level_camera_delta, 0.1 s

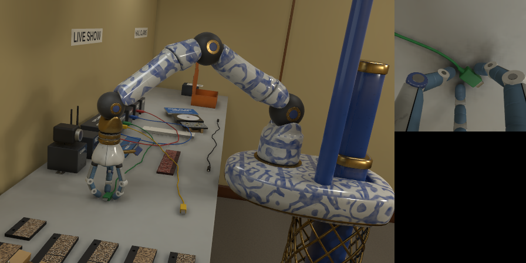R -203 493 1025, 0 100 0, 5 0 -100, 32, tips 0 -17 147, 27 16 147, -20 11 146. Base. Camera 508, 3 27 96, 99 -12 0

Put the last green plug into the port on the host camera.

R501498500500500500502t500500500i501502500m500500501 B500500500
